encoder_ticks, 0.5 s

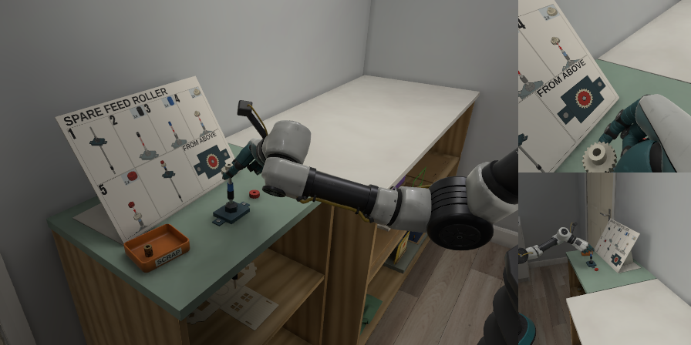R joints 20 21 84 -24 -65 114, 578 -485 122, 72 -6 -69, -9 -100 0, 20, tips 14 22 124, 16 69 125, 6 45 63, -10 43 56, -22 42 51. Torso joints 360. Base. Camera 376 288 524, 15 -88 -46, -99 -17 -1
2278,2283,2999,1777,1306,3346,20,14,22,124,16,69,125,6,45,63,-10,43,56,-22,42,51,360,0,0,2048

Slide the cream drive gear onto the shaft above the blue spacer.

2273,2282,2984,1771,1324,3357,5,17,37,121,17,55,122,6,45,63,-11,43,55,-22,42,51,360,0,0,2048
